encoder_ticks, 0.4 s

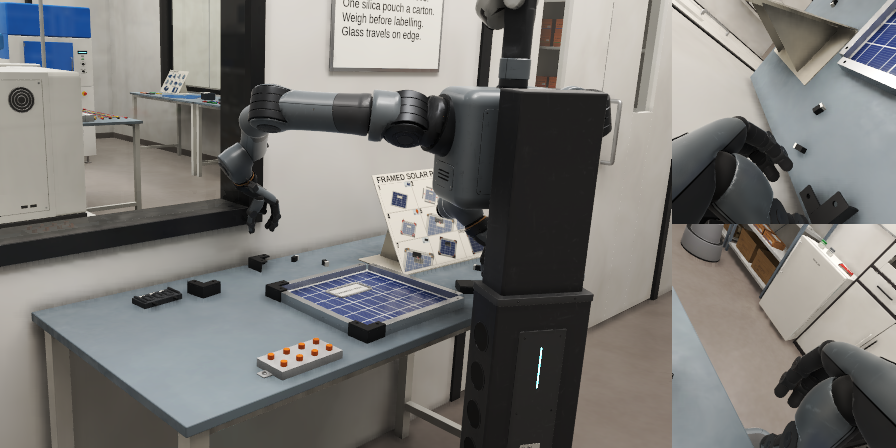R joints 97 15 -123 115 -72 64 45, 176 -83 75, 1 -1 -100, -55 -84 0, 39, tips 17 19 124, 26 75 125, 6 74 125, -13 40 66. L joints 52 86 -73 83 135 -43 -80, 564 450 127, 15 8 -99, -48 88 0, 45, tips 17 -16 124, 26 -78 125, 6 -77 125, -13 -40 67. Torso joints 728. Base. Camera -1332 752 620, 94 -25 -24, -25 -97 4
3153,2222,648,3360,1233,2777,2555,39,17,19,124,26,75,125,6,74,125,-13,40,66,2640,3032,1217,2991,3580,1558,1133,45,17,-16,124,26,-78,125,6,-77,125,-13,-40,67,728,0,0,2048

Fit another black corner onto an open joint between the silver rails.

3154,2223,649,3361,1234,2777,2555,39,17,19,124,26,75,125,6,74,125,-13,40,67,2612,2967,1199,2921,3605,1584,1071,46,17,-15,124,26,-78,125,6,-77,125,-13,-40,67,728,0,0,2048
